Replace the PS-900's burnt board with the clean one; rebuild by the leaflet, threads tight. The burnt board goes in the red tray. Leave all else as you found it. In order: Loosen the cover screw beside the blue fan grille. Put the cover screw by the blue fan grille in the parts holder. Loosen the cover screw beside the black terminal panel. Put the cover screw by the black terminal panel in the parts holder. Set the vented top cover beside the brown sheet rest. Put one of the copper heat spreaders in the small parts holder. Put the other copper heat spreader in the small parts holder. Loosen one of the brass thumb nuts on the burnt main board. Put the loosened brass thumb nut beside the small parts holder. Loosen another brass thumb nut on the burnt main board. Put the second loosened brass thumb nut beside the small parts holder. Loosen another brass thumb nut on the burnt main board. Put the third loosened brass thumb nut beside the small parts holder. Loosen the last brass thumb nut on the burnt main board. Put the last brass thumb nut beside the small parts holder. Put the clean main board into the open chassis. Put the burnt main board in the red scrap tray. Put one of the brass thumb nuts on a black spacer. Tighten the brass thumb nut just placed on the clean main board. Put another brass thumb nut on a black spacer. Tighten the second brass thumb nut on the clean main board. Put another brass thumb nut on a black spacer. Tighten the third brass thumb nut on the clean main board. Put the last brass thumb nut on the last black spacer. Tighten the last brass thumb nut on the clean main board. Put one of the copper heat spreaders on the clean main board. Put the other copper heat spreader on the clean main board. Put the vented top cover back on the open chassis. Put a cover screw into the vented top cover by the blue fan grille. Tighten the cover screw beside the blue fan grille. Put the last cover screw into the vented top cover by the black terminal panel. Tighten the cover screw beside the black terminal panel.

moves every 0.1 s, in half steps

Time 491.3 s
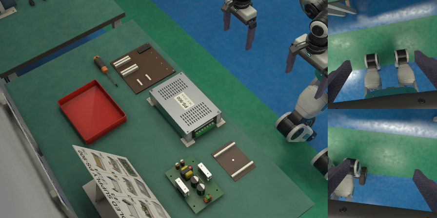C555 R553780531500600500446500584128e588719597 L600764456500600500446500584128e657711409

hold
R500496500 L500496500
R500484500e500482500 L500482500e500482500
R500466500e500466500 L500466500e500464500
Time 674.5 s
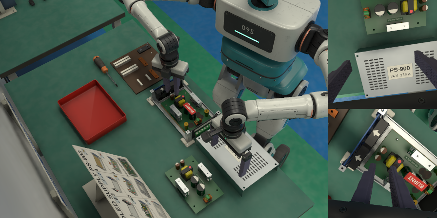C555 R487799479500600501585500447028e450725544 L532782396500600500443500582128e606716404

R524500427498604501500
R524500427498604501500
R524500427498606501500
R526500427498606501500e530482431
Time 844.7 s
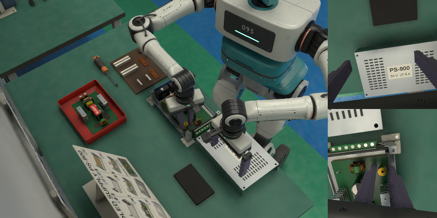C555 R498811448500600500407500464016e460744513 L532782396500600500442500582128e606717403

hold
hold
hold
hold
R500500500500550500500
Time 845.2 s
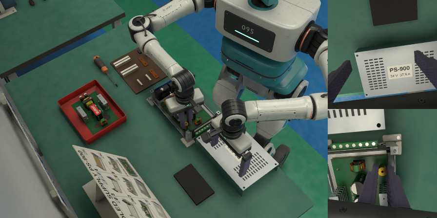C555 R498811449500600500407500462016e460744513 L532782396500600500442500582128e606717403

R500500500500600500500
R500500500500618500500
R500500500500618500500
R498500501500618500500
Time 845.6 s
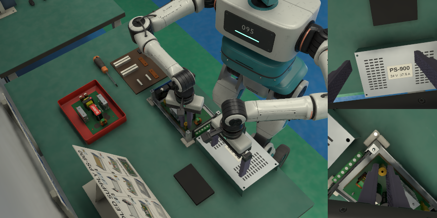C555 R498811448500600500409500541016e460745513 L532782396500600500442500582128e606717403

R498500501500620500500
R498500501500620500500
R498500501500620500500
R498500501500620500500
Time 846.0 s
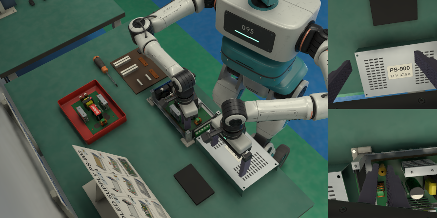C555 R498811448500600500476500597016e460747513 L532782396500600500442500582128e606717403

R498500501500620500500
R498500501500620500500
R498500501500618500500
R498500501500618500500
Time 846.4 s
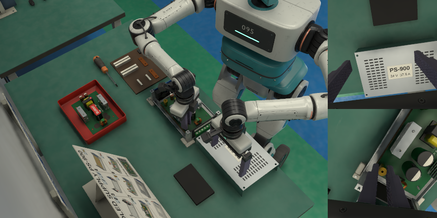C555 R498811448500600500561500579016e460748513 L532782396500600500442500582128e606717403

R498498501500620500500
R498498501500620500500
R499498503500620500500
R499498503500620500500e500500500
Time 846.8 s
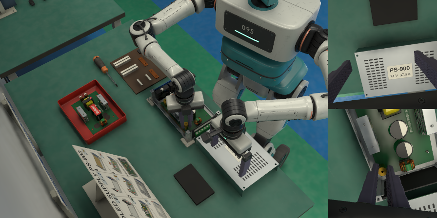C555 R498811448500600500600500501016e460750513 L532782396500600500442500582128e606717403

R499498503500620500500
R499498503500618500500
R499498503500618500500
R499498503500620500500
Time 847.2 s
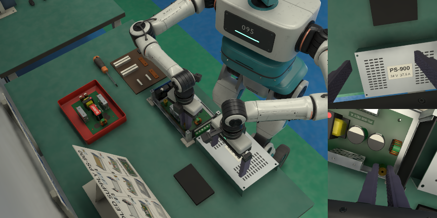C555 R498811448500600500572500430016e460751513 L532782395500600500442500582128e606717403

R501498502500620500500
R501498502500618500500
R501498502500618500500
R500498500500620500500
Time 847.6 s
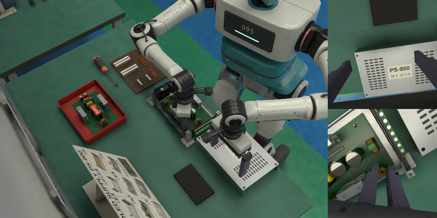C555 R498811448500600500479500402016e461753513 L532782395500600500442500582128e606717403

R500498500500604500510
R500498500500520500508
R500498500500430500500
R500498500500388500500
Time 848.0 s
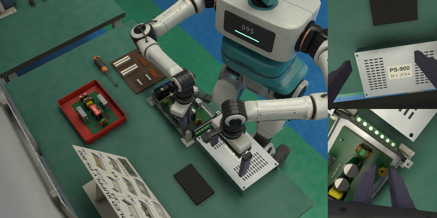C555 R498811448500600500462500407024e461754513 L532782396500600500442500582128e606717403

R500500500500380500500
R500500500500380500500
R500502500500382500500
R500500500500382500500
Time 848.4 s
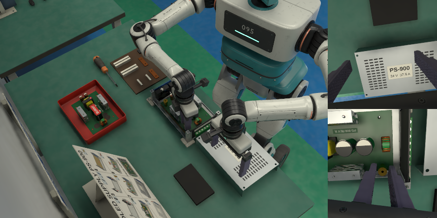C555 R498811448500600500539500408024e461751513 L532782396500600500442500582128e606717403

R500500500500380500500
R500500500500380500500
R500500500500382500500
R500500500500382500500
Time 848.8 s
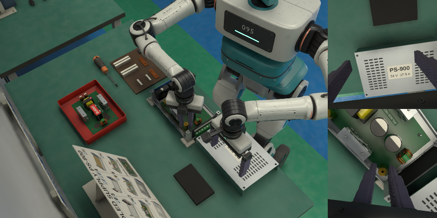C555 R498811448500600500599500484024e460749513 L532782396500600500442500582128e606717403

R500500500500380500500
R500500500500380500500
R500500500500382500500
R500500500502382499500
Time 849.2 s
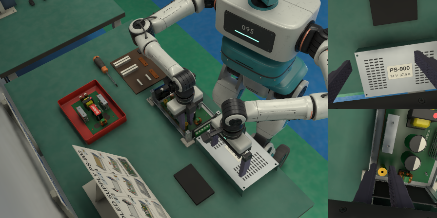C555 R498811448500600500574501567024e460748513 L532782396500600500442500582128e606717403

R500500500502380499500
R500500500500380500500
R498500501500382500500
R500498500500382500500
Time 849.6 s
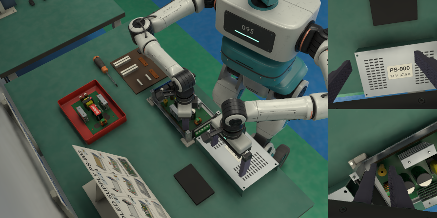C555 R498811449500600500493500600024e460746513 L532782396500600500442500582128e606717403

R500500500500380500500
R500500500500380500500
R500500500502382499500
R500500500502382499500
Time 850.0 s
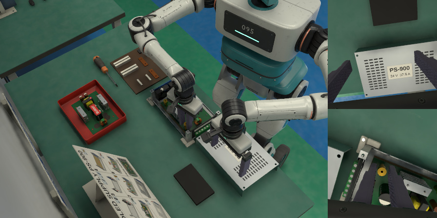C555 R498811448500600500418500557024e460745513 L532782396500600500442500582128e606717403

R500500500500380500500
R500500500500380500500
R500500500500390500476
R500500500500430500500
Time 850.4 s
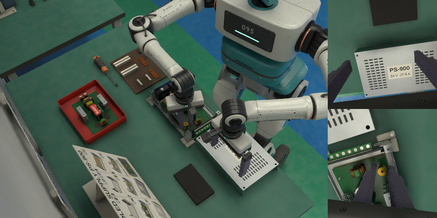C555 R498811448500600500404500473024e460744513 L532782396500600500442500582128e606717403

R500500500500474500500
hold
hold
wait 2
R500500500498544501500
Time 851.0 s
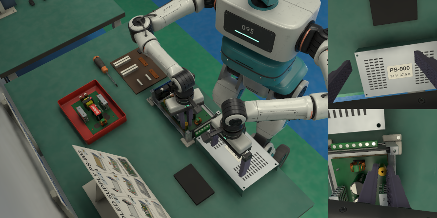C555 R498811449500600500407500462016e460744513 L532782396500600500442500582128e606717403

R500500500498586501500
R500500500500602500500
R500500500500602500500
R498500501500602500500
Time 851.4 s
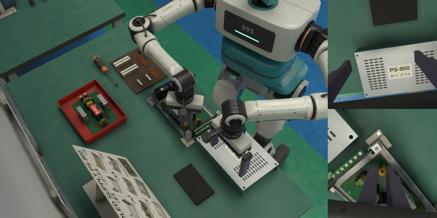C555 R498811448500600500405500531016e460745513 L532782396500600500442500582128e606717403

R498500501500602500500
R498500501500604500500
R498500501500604500500
R498500501500604500500
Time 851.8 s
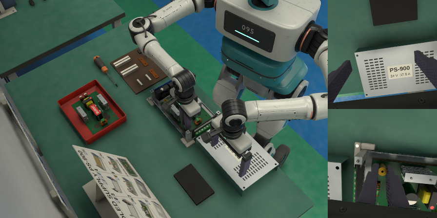C555 R498811448500600500454500589016e460746513 L532782396500600500442500582128e606717403

R498500501500604500500
R498500501500602500500
R498498501500602500500
R498498501500604500500
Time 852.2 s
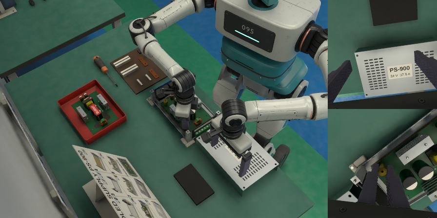C555 R498811448500600500520500598016e460747513 L532782396500600500442500582128e606717403

R498498501500604500500
R498498501500602500500
R498498501500602500500
R498498501500604500500e497498504
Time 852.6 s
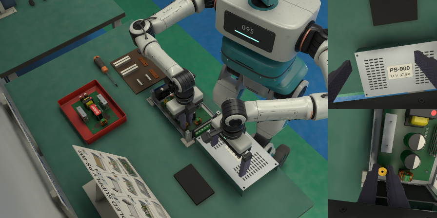C555 R498811448500600500588500547016e460749513 L532782396500600500442500582128e606717403

R498498501500604500500
R498498501500604500500
R498498501500604500500
R498498501500604500500
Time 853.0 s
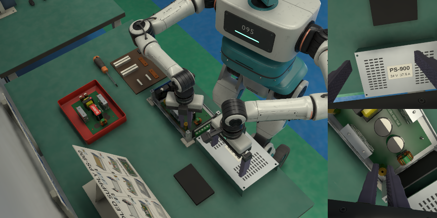C555 R498811448500600500596500472016e460749513 L532782396500600500442500582128e606717403

R498498501501604502500
R498498501501604502500
R498498501500606500500
R498498501500606500500
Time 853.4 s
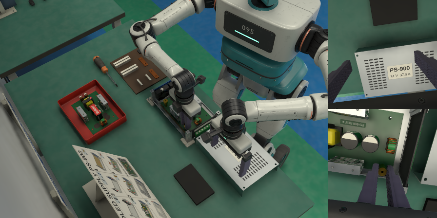C555 R498811448500600500558500418016e460751513 L532782395500600500442500582128e606717403

R498498501500606500500
R501500502500606500500
R501500502500598500500
R501500502502560499500
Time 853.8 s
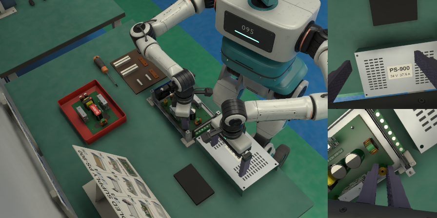C555 R498811448500600499484499401016e461753513 L532782396500600500442500582128e606717403

R500500500502524499500
hold
hold
R500500500500502500510
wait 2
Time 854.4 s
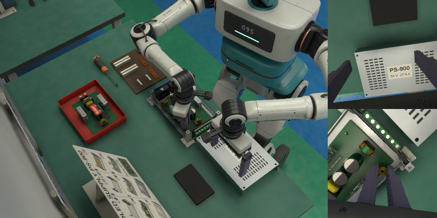C555 R498811448500600500467500406016e461753513 L532782396500600500442500582128e606717403

hold
hold
hold
R502496499
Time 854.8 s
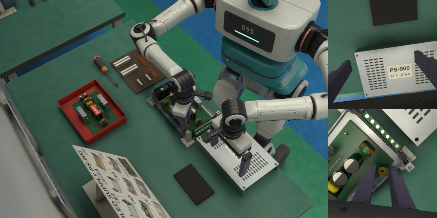C555 R498811448500600500466500406026e461753513 L532782396500600500442500582128e606717403

R502482499
R499466503500498500500
R496452513500482500500
R489446528500462500500e480456523
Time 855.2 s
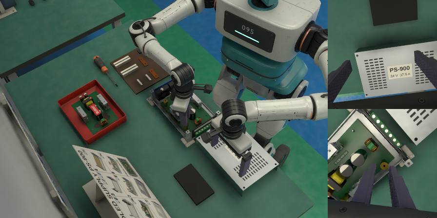C555 R497803450500600500475500403026e460750514 L532782396500600500442500582128e606717403

R478462554500434500500e470456547
R470484578500410500500e462478575
R464498590502400499500
R464500590502398499500
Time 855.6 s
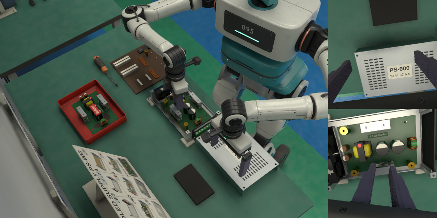C555 R491799464500600499531499405026e452744528 L532781396500600500442500582128e606717403

R464500590502398499500
R464500590503398501500
R465500591503398501500
R464500590502398499500
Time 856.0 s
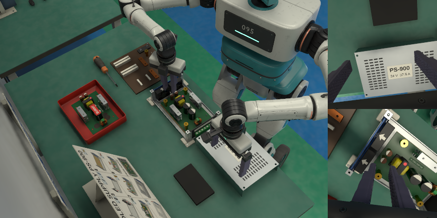C555 R483799484500600500589500454026e448744549 L532782396500600500442500582128e606717403

R464500590502398499500
R464500590502396499500
R464502590502396499500
R464502590500398500500
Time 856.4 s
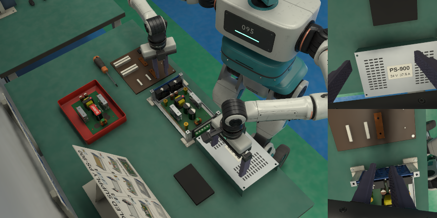C555 R474799506500600499592500538026e450744574 L532782396500600500442500582128e606717403

R466504589501400502500
R467506586503400501500
R466506584502402499500
R466506584502402499500
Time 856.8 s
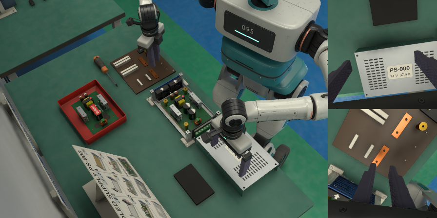C555 R466800525500600499542500591026e460740597 L532782396500600500442500582128e606717403

R466506584501404502500
R468508583501404502500
R468508579502408499500e566482561
R470508573502414499500e561490550
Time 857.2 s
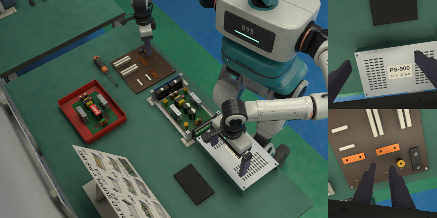C555 R459802542501600500474501597026e475734614 L532782396500600500442500582128e606717403

R475512562501428502500
R482520545501446502500
R491520527503468501500
R496510509502486499500
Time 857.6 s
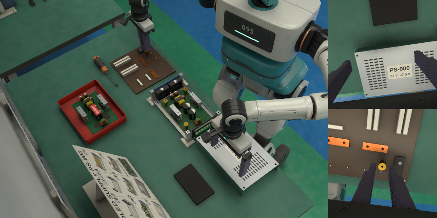C555 R455805550500600500444500583026e483732620 L532782396500600500442500582128e606717403

hold
hold
R500502500
R503516501
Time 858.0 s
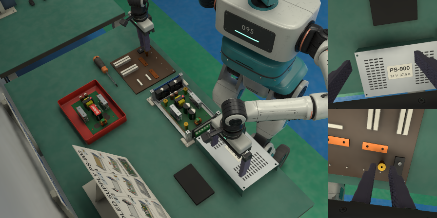C555 R455806550500600500442500582026e483732620 L532782396500600500442500582128e606717403

R504530500
R502534499
R500530500
R500518500
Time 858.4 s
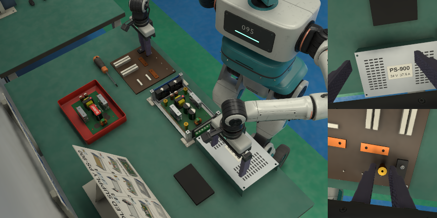C555 R456813551501600500442500582026e482732619 L532782396500600500442500582128e606717403

hold
hold
R500500500501500502474
hold
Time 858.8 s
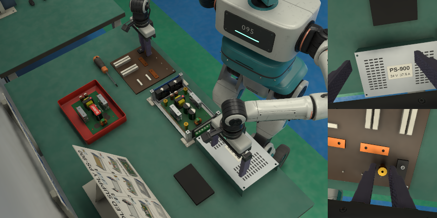C555 R456813550500600501443499582026e482732619 L532782396500600500442500582128e606717403

hold
hold
hold
hold
R500494500
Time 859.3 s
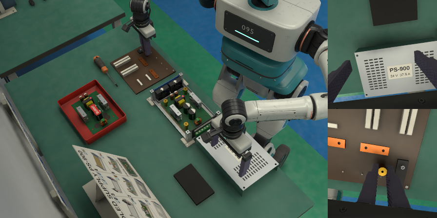C555 R456813550500600501443499582016e482732619 L532782396500600500442500582128e606717403

R501468497499494498500
R505442488500486500500
R521440462500476500500
R536452435500468500500
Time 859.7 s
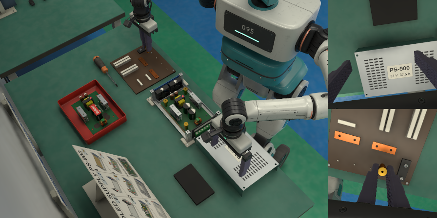C555 R459802545500600500432500573016e481732618 L532782396500600500442500582128e606717403

R546468418500462500500
R552478411499462498500
R553482410499462498500
R553484410500462500500
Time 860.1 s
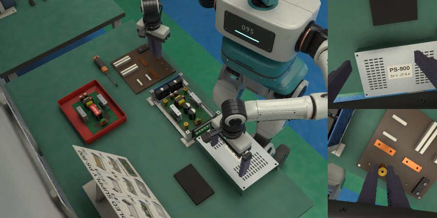C555 R470797526499600500414499551016e464738603 L532782396500600500442500582128e606717403

R555484410500462500500e425522386 Le500500500
R556484411499462498500
R556488411499462498500
R559494412499462498500
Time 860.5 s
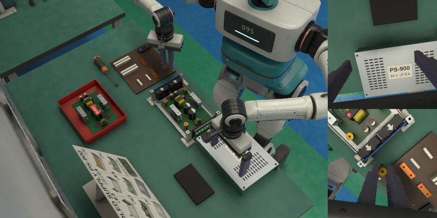C555 R483794507500600501403500524016e450742575 L532782396500600500442500582128e606717403

R559496412499462498500
R561498413498462501500
R564500414497462499500e500490379
R565500416499462498500e510478385
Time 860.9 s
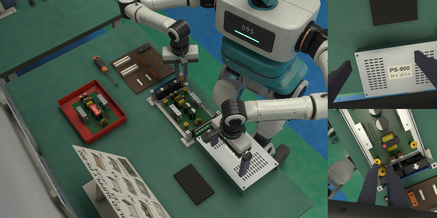C555 R495794491500600501400500499016e448743546 L532782396500600500442500582128e606717403

R563500417497462499500e519482392
R566500418497462499500
R566500418497462499500
R563506421498464501500
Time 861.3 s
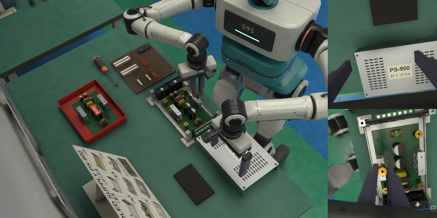C555 R512794471500600501406500467016e455741521 L532782396500600500442500582128e606716403

R551522436497466499500
R536540455497470499500
R518548478499480498500
R505546493499490498500
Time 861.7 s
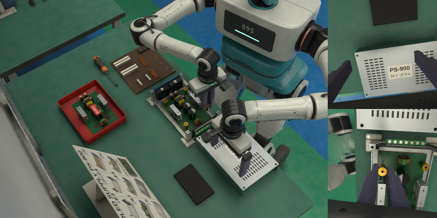C555 R519801463500600501413500450016e462744510 L532782396500600500442500582128e606716403

R499528498
R498510501
hold
hold
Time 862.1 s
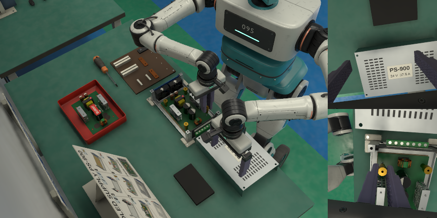C555 R518805463500600500414500449016e461746511 L532782396500600500442500582128e606716403

R499512503
R499524503
R499528503
R500524500
